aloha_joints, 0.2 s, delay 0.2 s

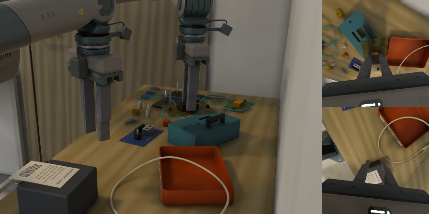R joints 92 40 -81 111 95 -99 9, 561 -187 142, -1 0 -100, 89 -46 -1, 42. L joints 104 20 -104 80 104 -83 94, 681 85 130, -1 0 -100, 58 -82 -1, 26. Torso joints 681. Base. Camera 944 -843 466, -32 88 -34, 94 35 2
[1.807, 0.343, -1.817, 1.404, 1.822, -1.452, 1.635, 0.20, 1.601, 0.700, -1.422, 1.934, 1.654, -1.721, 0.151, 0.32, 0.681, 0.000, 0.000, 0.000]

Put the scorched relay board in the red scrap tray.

[1.731, 0.139, -1.820, 1.162, 1.804, -1.427, 1.392, 0.16, 1.599, 0.700, -1.423, 1.935, 1.653, -1.719, 0.152, 0.32, 0.682, 0.000, 0.000, 0.000]
